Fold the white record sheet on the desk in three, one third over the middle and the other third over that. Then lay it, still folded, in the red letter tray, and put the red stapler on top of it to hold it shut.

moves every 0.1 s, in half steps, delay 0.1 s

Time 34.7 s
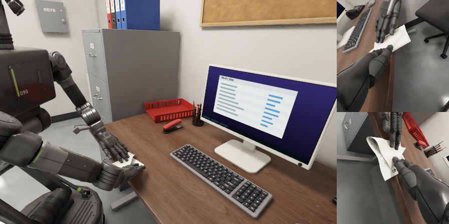C523 R463647388517598511511487598030t556604575i527644597m505654602r483642601l460623585e401553336 L429643430499600497411501545028t555396574i526361602m504347602r483357599l460377585e371613511

Rm501496504 L501504506500506502500
Rm501494505 L503504507500508502500
Rm500495504 L503502509500510502500
Rm501496504 L504502511502514502500
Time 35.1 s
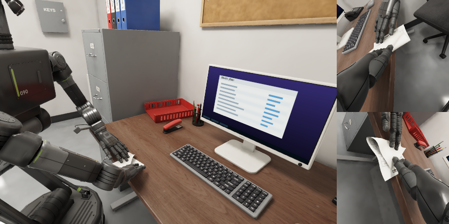C523 R463647388517598511511487598029t556604575i527643597m504653602r483642601l460623585e401553336 L429643431499600496413501548028t555396574i526361602m504347602r483357600l460377585e371612513

Rm501495505 L504502513502516502500
L505502515502518502500
Rm501496505 L505502515502520502500
L507502518502524502500
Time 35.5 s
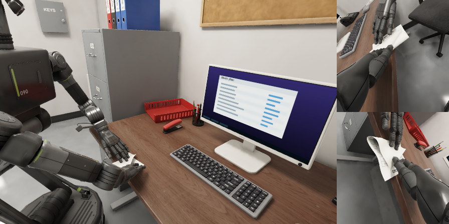C523 R463647388517598511511487598029t556604575i527643597m504653602r483642601l460623585e401553336 L430643434499600497418501558028t555396574i526360601m504346601r483358600l460377585e374610518

L507502518502526502500
Ri501496504 L509502518500530502500
L511502518501532504500
L513502519501534504500
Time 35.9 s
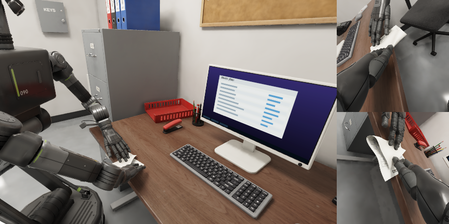C523 R463647388517598511511487598029t556604575i527643597m505653602r483642601l460623585e401553336 L432643437499600497430502571028t555396574i526360601m503346601r483358600l460377585e378605524

L512502514502528502500
hold
Ri501497504 L500502502
hold
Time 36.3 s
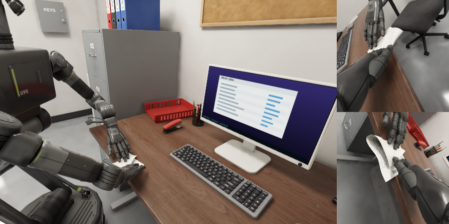C523 R463647388517598511511487598029t556604575i527643597m505653602r483642601l460623585e401553336 L434643440498600497441501580028t555396574i526360601m502347601r483358600l460377585e381602527

Rm500496504
R496506499m500496504
R496496499i501497503
R498486498494498501500
R509478495488488500500
